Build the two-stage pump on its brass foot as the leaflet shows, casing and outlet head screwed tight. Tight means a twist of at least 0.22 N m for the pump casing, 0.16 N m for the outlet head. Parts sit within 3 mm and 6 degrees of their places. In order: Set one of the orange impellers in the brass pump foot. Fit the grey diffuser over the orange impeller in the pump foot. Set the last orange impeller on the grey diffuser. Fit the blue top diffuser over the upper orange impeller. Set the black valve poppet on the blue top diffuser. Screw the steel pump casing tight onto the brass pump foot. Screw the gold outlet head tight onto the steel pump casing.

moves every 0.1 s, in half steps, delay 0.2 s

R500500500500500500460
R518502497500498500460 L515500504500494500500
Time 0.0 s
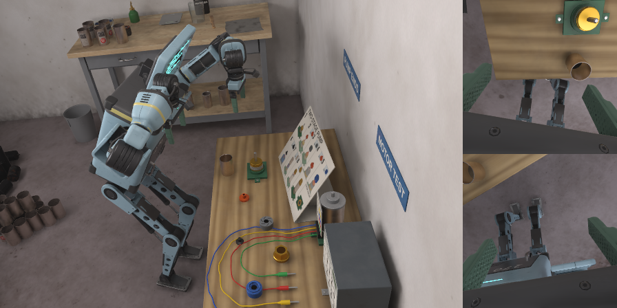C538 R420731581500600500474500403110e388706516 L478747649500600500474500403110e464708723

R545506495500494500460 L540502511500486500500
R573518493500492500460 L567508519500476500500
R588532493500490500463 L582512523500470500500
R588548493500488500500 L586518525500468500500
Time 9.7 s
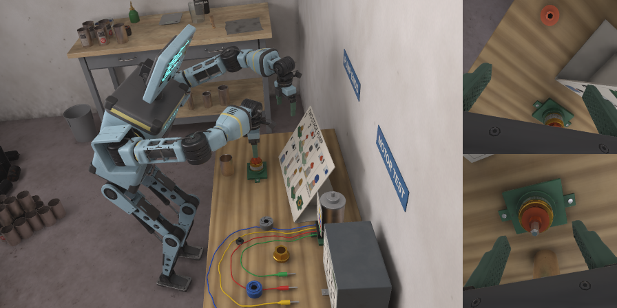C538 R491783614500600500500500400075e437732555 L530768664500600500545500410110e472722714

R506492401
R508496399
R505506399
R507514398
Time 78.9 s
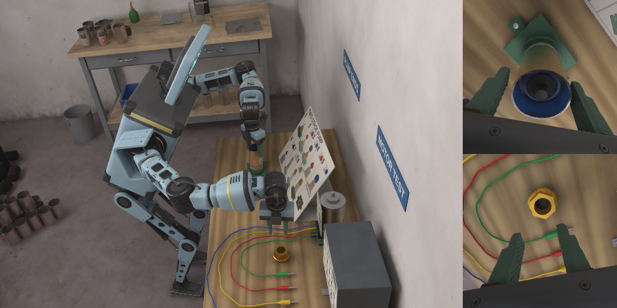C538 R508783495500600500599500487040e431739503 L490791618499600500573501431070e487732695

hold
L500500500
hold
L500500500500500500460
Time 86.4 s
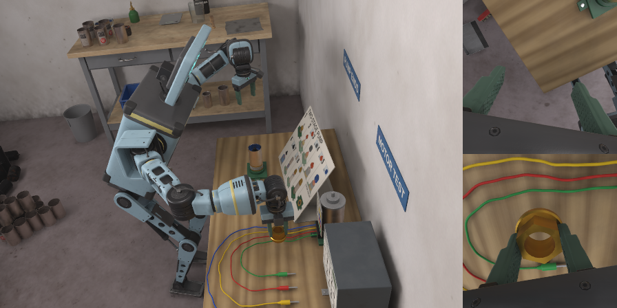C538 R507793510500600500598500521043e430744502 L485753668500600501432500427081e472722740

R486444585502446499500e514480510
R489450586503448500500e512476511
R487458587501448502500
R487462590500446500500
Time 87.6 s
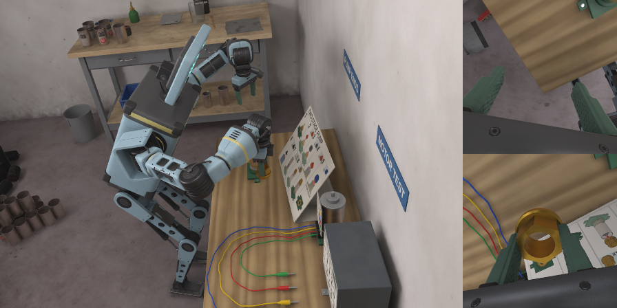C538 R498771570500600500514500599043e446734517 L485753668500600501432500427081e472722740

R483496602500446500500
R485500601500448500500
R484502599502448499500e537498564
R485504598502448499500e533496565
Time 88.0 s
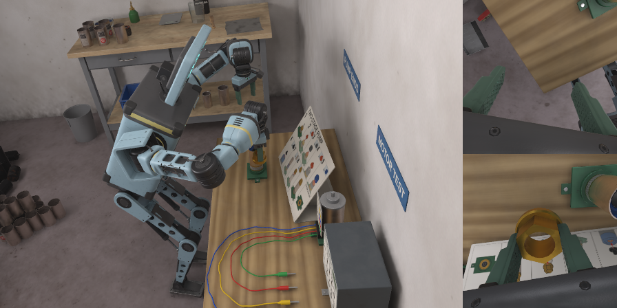C538 R494771592500600500473500596043e455733530 L486753668500600501432500427081e472722740

R487506590500452500500e530496567
R488512577500460500500
R492512555500470500500
R495508531500482500500
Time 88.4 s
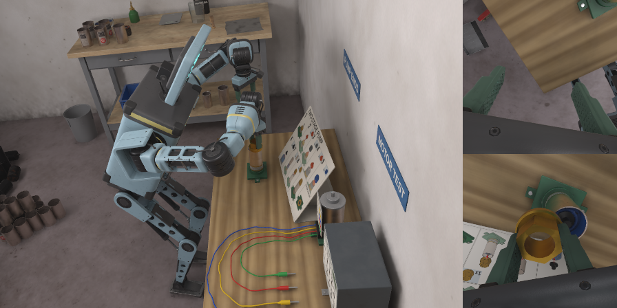C538 R491773613500600500439500579043e462733544 L486753668500600501432500427081e472722740

R498504511500492500500
hold
hold
hold
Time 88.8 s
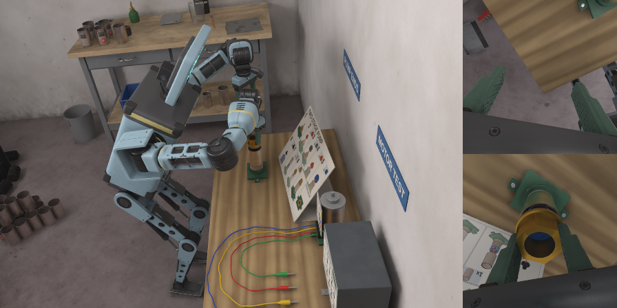C538 R490775619500600500430500572043e463734547 L486753668500600501432500427081e472722740

R499508498502500499500
R499516498
R500512500
R500504500
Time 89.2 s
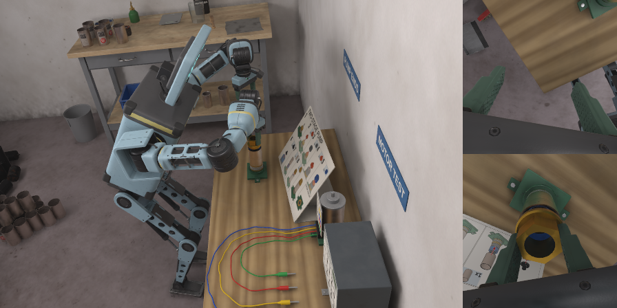C538 R490777619501600501430500572043e463736546 L485753668500600501432500427081e472722740

R500506500499500498500
R500510500
hold
R500504500500504500500
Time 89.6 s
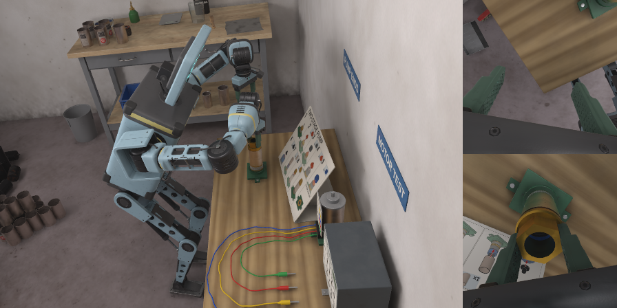C538 R490779619501600500430501572043e463737546 L485753668500600501432500427081e472722740

R500504500500530500500
R500504500500560500500e499494498
R500504500500584500500 Le497494502
R500504500500600500500
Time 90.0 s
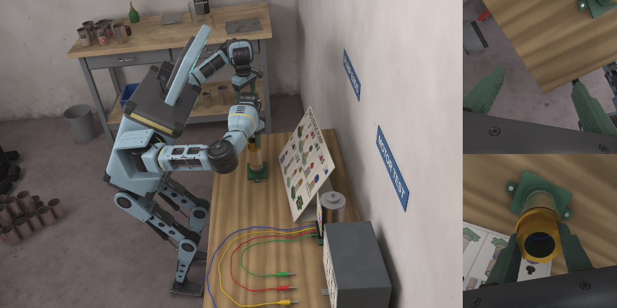C538 R490779619501600500448500585043e463736546 L485753668500600501432500427081e472723740

R500502500500608500500
R500502500500608500500e500492500
R500502500501608502500e496488498
R500502500501608502500
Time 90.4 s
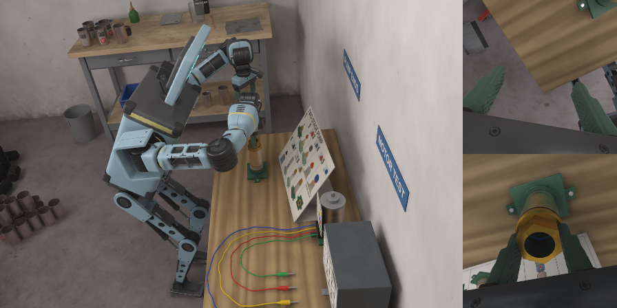C538 R490779619501600500524500597043e463734546 L485753668500600501432500427081e471721740

R500502500501610502500e497488500
R500502500501608502500
R500502500501608502500e497488500
R500502500501608502500
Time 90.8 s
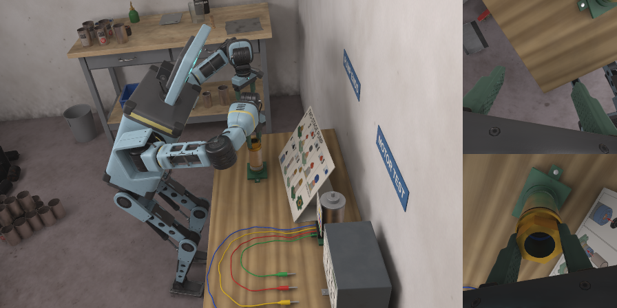C538 R490779619500600500588500548043e462731546 L485753668500600501432500427081e472722740

R500502500501608502500e497488500
R500502500501606502500
R500502500501608502500e496482501
R501502502501610502500
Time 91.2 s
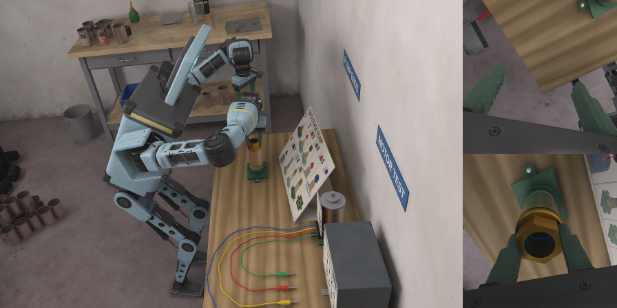C538 R490779619499600500595501469043e462728546 L485753668500600501432500427081e471721740

R501500502501610502500
R501500502501608502500e494482499
R501500502501608502500
R501500502501608502500
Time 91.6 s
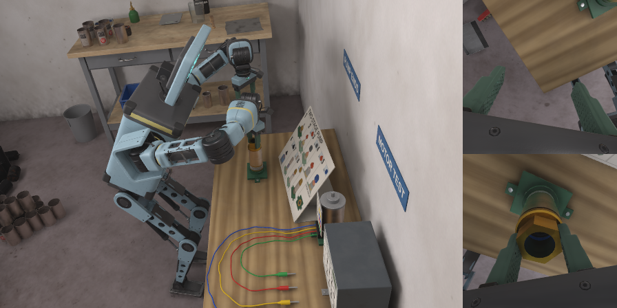C538 R490779619499600501541501409043e460724546 L485753668500600501432500427081e471721740

R501500502501610502500e493480500
R501500502503608500500
R501500502503608500500e492476503
R501500502503608500500
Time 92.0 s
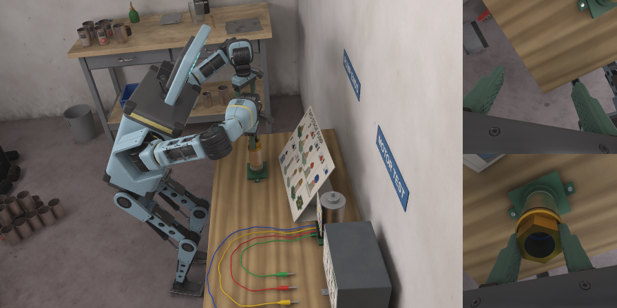C538 R490779619500600501461501408043e459719547 L485753668500600501432500427081e471722740

R501500502502608499500e492476506
R501500502502604499500
R501498502502592499500e490476507
R501498502502574499500
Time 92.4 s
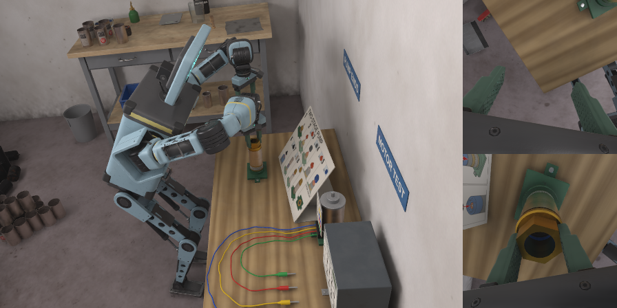C538 R490779619501600501406501465043e457714548 L485753668500600501432500427081e471721740

R501498502502542499500
R501498502502514499500
hold
hold
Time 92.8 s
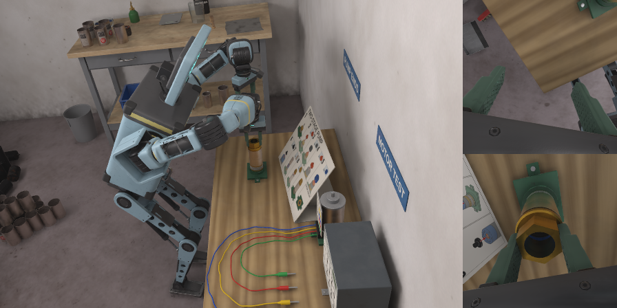C538 R490779619501600501400501499043e456711549 L485753668500600501432500427081e472722740

R501500502502500499516
hold
hold
hold
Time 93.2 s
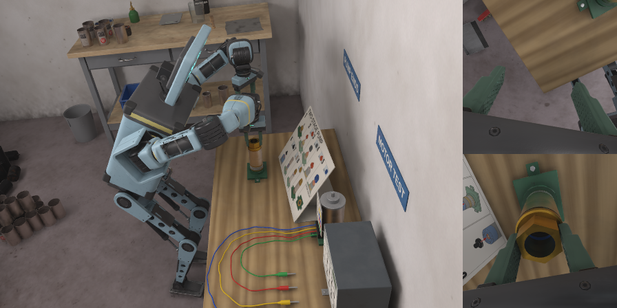C538 R490779619501600501400501499059e456711549 L485753668500600501432500427081e471722740

R499502498500494500500
R497502500500468500500
R498500501500438500500e504510495
R500500500500414500500
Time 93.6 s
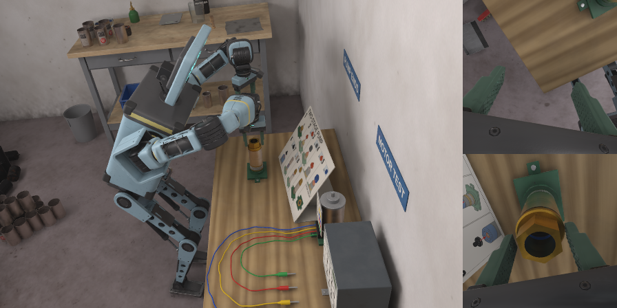C538 R490779619501600501401501489059e457712548 L485753668500600501432500427081e472722740

R500500497500398500500
R499500498500390500500e509526492
R499500498500388500500
R500502500500388500500
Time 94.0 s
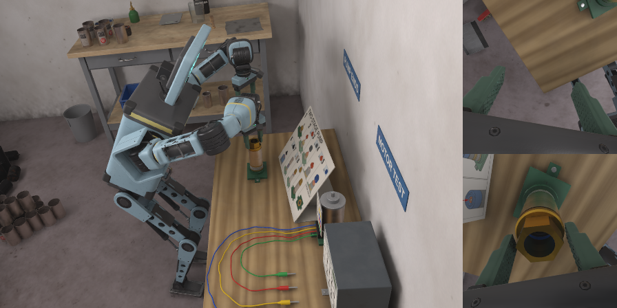C538 R489779619500600502434502425059e458717547 L486753668500600501432500427081e471721740

R500502500500388500500e507524495
R499500498499388498500
R499500498499388498500e504514499
R499500498500388500500
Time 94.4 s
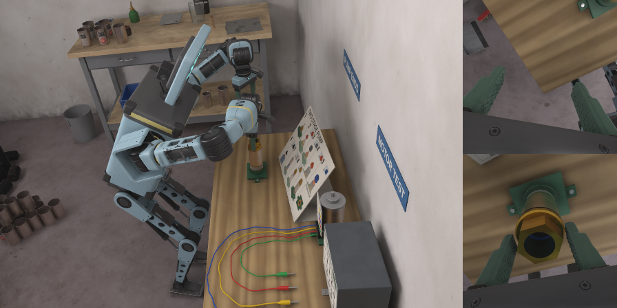C538 R489779619499600502512502401059e460723546 L486753668500600501432500427081e472722740

R502500499500388500500
R502500499500386500500e506518501
R500500500500388500500
R500500500500390500500
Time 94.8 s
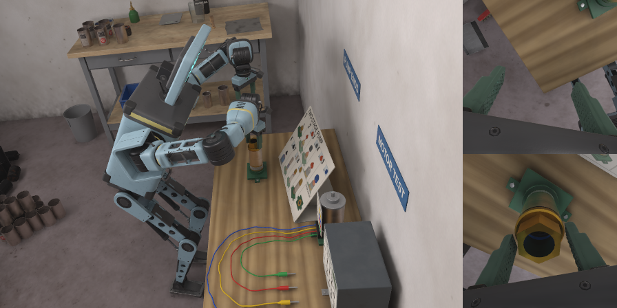C538 R489779618499600501583502445059e461727546 L486753668500600501432500427081e471721740

R502500499500388500500e504514502
R503500500502388499500
R500500500500388500500e503512500
R500500500500388500500
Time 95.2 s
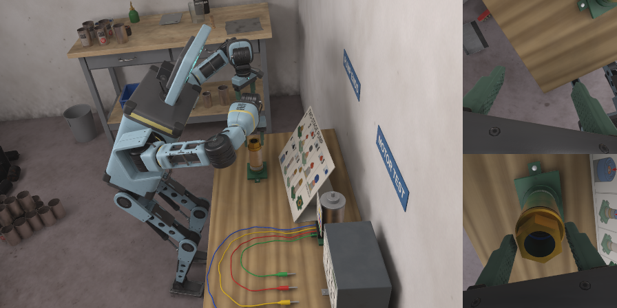C538 R490779618499600500597501526059e462731546 L485753668500600501432500427081e472722740

R501500502500388500500e502512499
R503502500500388500500
R501500502502388499500e502508499
R500498500502390499500
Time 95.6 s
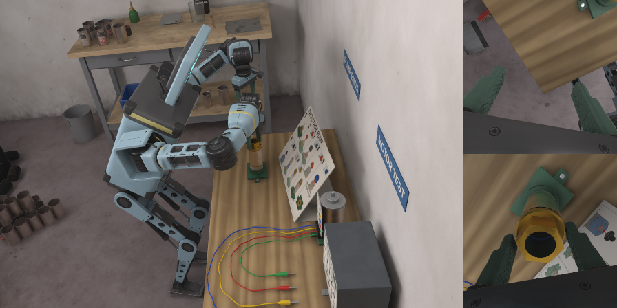C538 R490779618500600500544501590059e463734546 L485753668500600501432500427081e472722740

R500500500499390498500
R500502500500406500500
R500500500500424500500e501502502
R500500500500456500500
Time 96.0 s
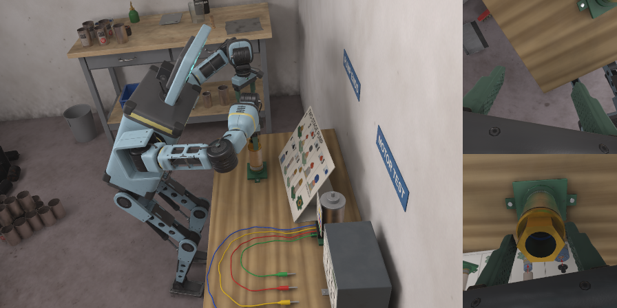C538 R490779619501600500467500594059e463736546 L485753668500600501432500427081e471722740

hold
R500500500500498500500
hold
hold
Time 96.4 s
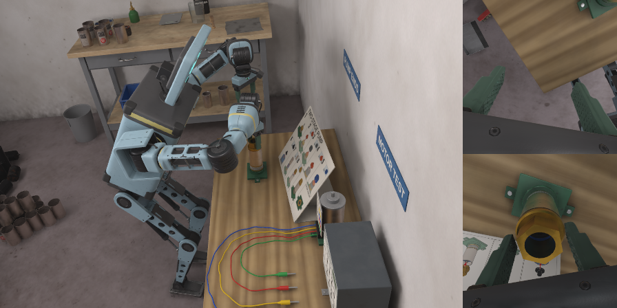C538 R490779619501600500449500586059e463736546 L485753668500600501432500427081e471722740

R500500500500500500460
R500500500500500500460
R500500500500500500460
R502500499500502500490
R502500499500506500490
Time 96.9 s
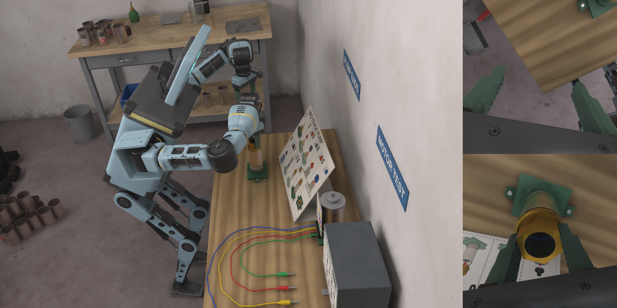C538 R490779619501600500449500586043e463736546 L485753668500600501432500427081e471722740

R502500499500530500490
R502500499500560500500
R500500497500588500500
R500500497500606500500e499484498
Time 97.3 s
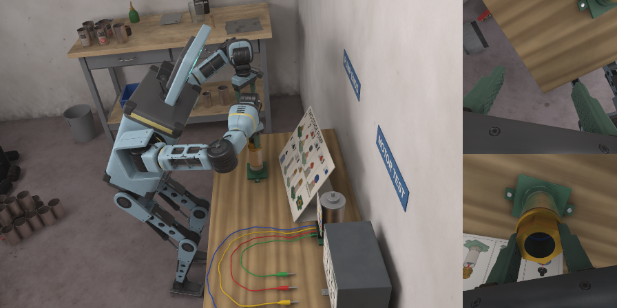C538 R490779619501600500463500593043e463736546 L485753668500600501432500427081e472722740

R500500497500612500500
R500500497500612500500
R500500497498612501500e496486498
R500500497498614501500
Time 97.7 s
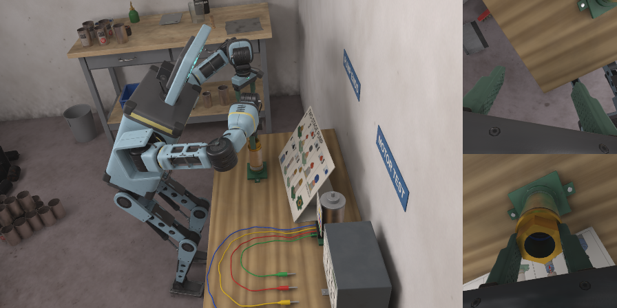C538 R490779619500600500540500592043e463733546 L485753669500600501432500427081e471722740

R499500498498614501500
R499500498498614501500e496486498
R499500498500612503500
R499500498500612503500e496480501
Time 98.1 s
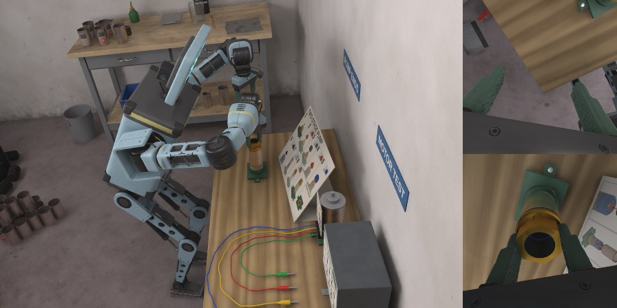C538 R490779619500600500595500531043e462730546 L485753668500600501432500427081e471722740

R499500498501612502500
R497500500501614502500
R497500500501612502500e493480497
R497498500501610502500
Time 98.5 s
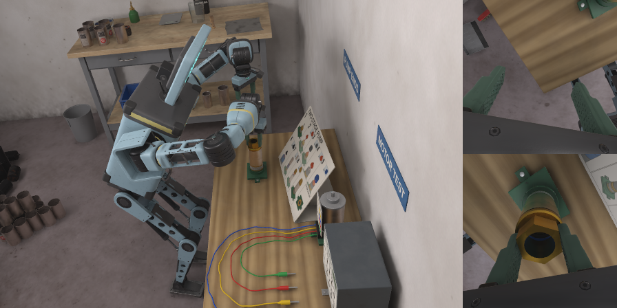C538 R490779619500600501585501448043e461727546 L485753669500600501432500427081e471721740

R498498501501612502500
R498498501501612502500e493478500
R498498501501612502500
R498498501501612502500
